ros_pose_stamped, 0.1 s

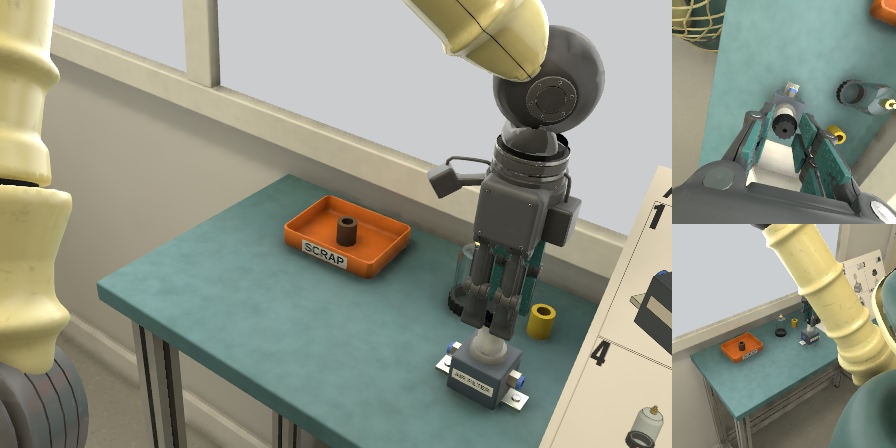R 330 -616 912, 0 0 -100, 83 -55 0, 34. Camera -217 -425 1353, 84 -4 -54, -1 -100 5
pose: {position: {x: 0.3297, y: -0.6161, z: 0.9123}, orientation: {x: -0.881, y: -0.474, z: 0.003, w: 0.000}}
gripper: {position: 0.0341}

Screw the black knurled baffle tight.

pose: {position: {x: 0.3299, y: -0.6167, z: 0.9136}, orientation: {x: -0.746, y: -0.666, z: 0.002, w: 0.001}}
